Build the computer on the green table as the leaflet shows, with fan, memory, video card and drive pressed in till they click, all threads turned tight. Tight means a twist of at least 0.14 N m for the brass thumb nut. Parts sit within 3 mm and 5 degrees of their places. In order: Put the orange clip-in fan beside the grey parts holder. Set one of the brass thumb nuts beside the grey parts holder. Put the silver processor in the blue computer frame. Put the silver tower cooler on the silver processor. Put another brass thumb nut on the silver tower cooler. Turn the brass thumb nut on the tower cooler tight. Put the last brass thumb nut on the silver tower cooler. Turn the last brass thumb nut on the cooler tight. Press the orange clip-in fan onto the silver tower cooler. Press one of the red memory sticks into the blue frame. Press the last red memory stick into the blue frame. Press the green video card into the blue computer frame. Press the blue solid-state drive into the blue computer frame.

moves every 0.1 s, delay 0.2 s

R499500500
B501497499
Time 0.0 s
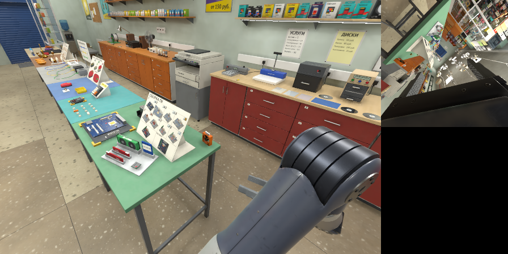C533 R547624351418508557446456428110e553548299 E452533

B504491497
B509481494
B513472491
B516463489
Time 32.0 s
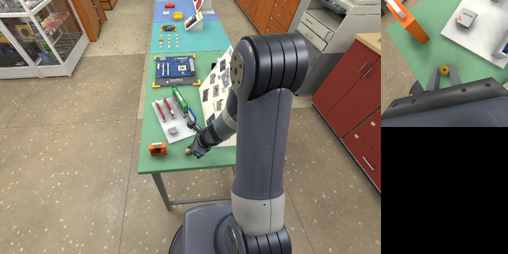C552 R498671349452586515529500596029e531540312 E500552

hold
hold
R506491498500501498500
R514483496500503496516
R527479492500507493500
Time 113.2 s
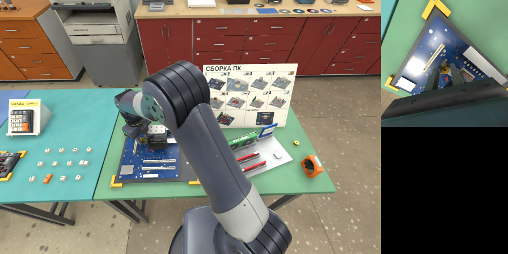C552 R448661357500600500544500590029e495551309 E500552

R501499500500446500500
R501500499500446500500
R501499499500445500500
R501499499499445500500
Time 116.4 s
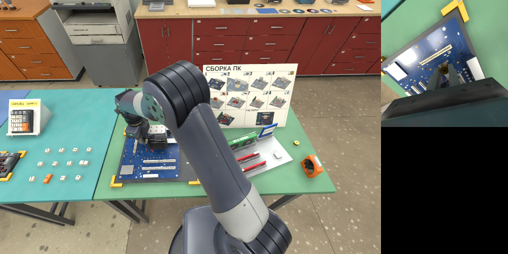C552 R448662357500600500530500595021e495551309 E500552

R501500498501555500500
R501500498500554500500
R501500498500554500500
R501500498500555500500
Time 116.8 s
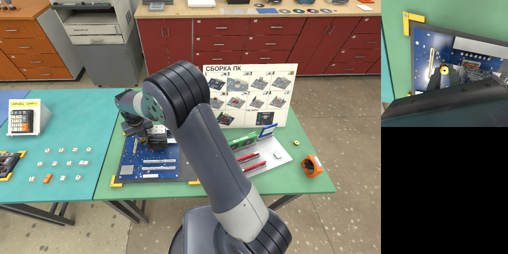C552 R448662357500600500591500541021e495551309 E500552

R501500498500555500500
R501500498500555500500
R501500498500555500500
R501500498500555500500
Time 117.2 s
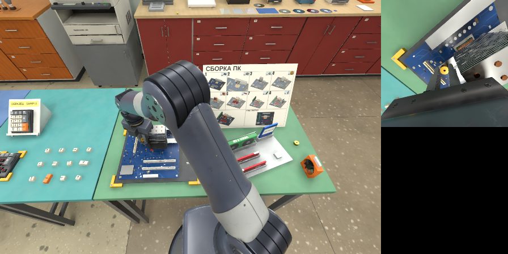C552 R448662357500600500592500460021e495551309 E500552

R500500498500555499500
R500500498500555499500
R500500499500555500500
R500500499500554500500
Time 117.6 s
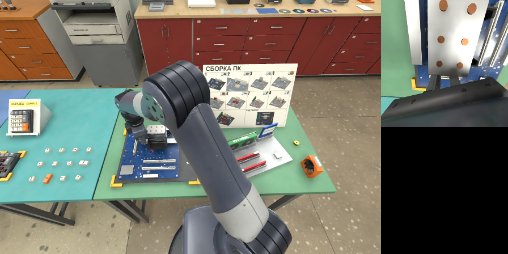C552 R448662357501600500532500405021e495551309 E500552

R500500499500554500500
R500500499500542500500
R500500499500521500500
hold
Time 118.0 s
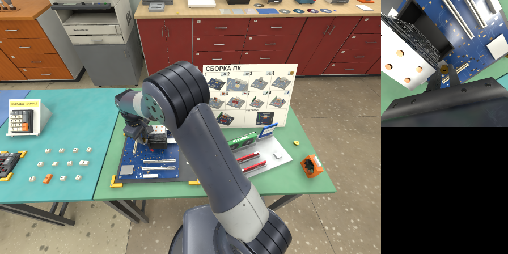C552 R448662357501600500454500411021e495552309 E500552

hold
R500500499501499501510
R500500499501499501508
R500500499500499500500
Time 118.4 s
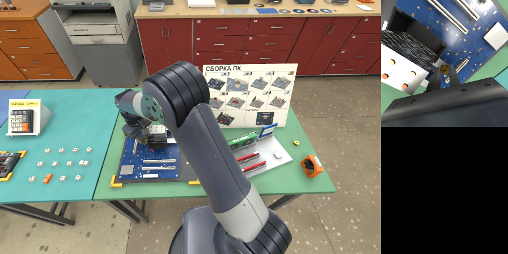C552 R448662357501600500444500417021e495552309 E500552

hold
R501498500500496500500
R501498500500477500500
R501499500500456500500
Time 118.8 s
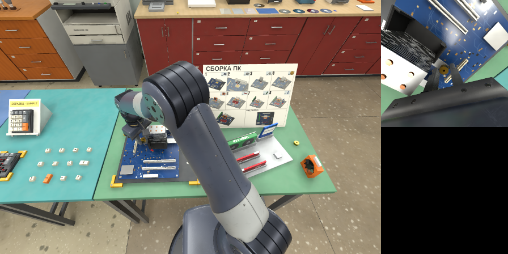C552 R448662357500600500446500416029e495552309 E500552

R501499499500447501500
R501499499500446501500
R501499499500446500500
R501500499500445500500
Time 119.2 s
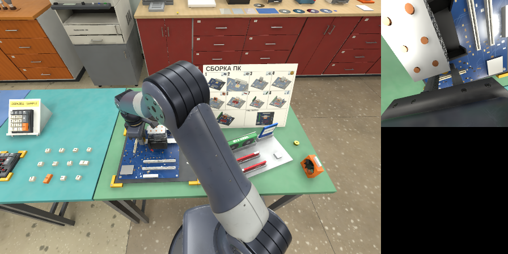C552 R448662357500600500518500402029e495551309 E500552

R501500500499445500500
R501499500499446500500
R501499499500446501500
R501499499500445501500
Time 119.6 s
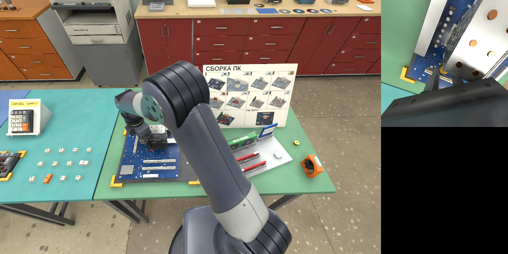C552 R448662357501600500579499439029e495552309 E500552

R501499500500445500500
R501499500500445500500
R501499499500446500500
R501499499500446500500
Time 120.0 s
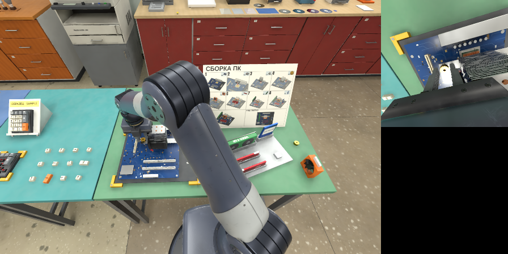C552 R448662357500600500598500518029e495551309 E500552

R501500499500445500500
R501500499499445500500
R501499499499446500500
R501499500500446500500
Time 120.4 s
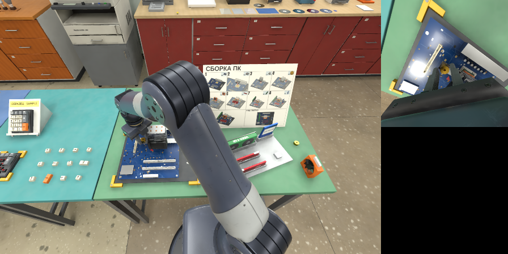C552 R448662357501600500553500585029e495551309 E500552

R501499500500446501500
R501499499500445501500
R501499499500445500500
R500499499500446500500
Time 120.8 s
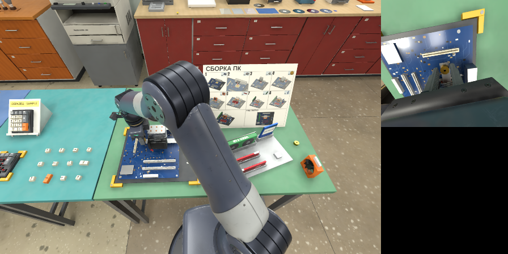C552 R448662357500600500473500596029e495551309 E500552

R501499500500446500500
R501499500500445500500
R501499500500446500500
R501500499500445501500
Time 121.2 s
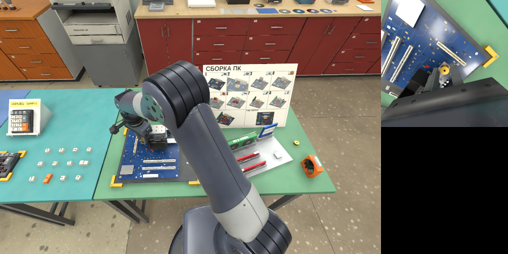C552 R448662357501600500411501545029e495551309 E500552

R501500499499446501500
R501499499500449500500
R501499500500469500500
R501499499500489500500
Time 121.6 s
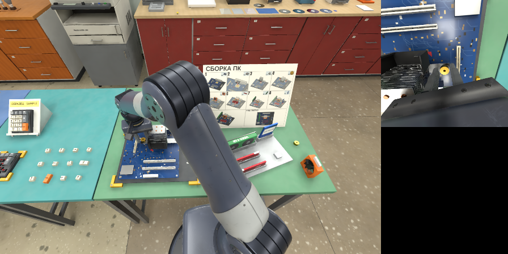C552 R448662357500600500407500464029e495551309 E500552

hold
R500499499500500500471
hold
R501499500
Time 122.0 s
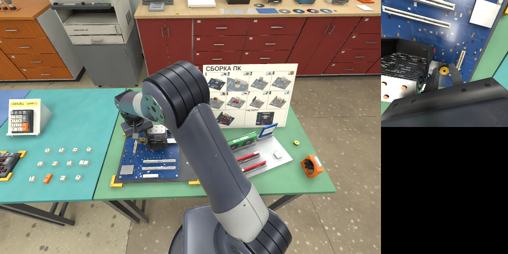C552 R448662357501600500415501447026e495551309 E500552

hold
R501499499500504501500
R501499499500524501500
R501499499500544500500
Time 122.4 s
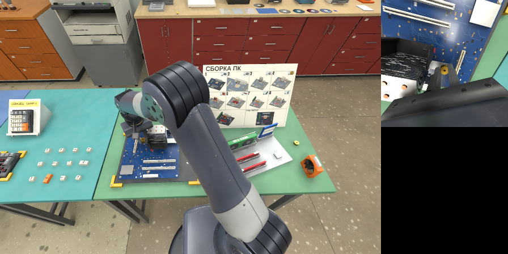C552 R448662357501600500415500448020e495552309 E500552

R501499499500552500500
R501499499501554500500
R501499499501555499500
R501499499500555499500
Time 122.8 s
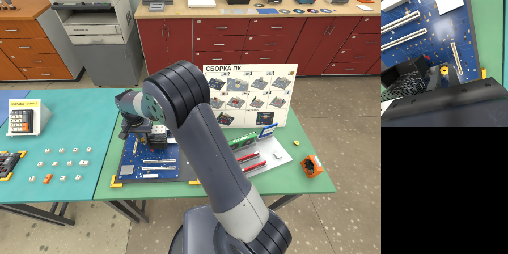C552 R448662357500600500401500510020e495551309 E500552

R501499499500554500500
R501499499500555500500
R501499499500555500500
R501499499500555500500
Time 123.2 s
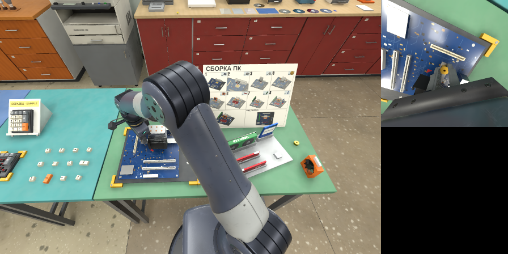C552 R448662357500600500441500581019e495551309 E500552

R501499499500554500500
R501499499500554500500
R501499499500555500500
R501499499500555500500
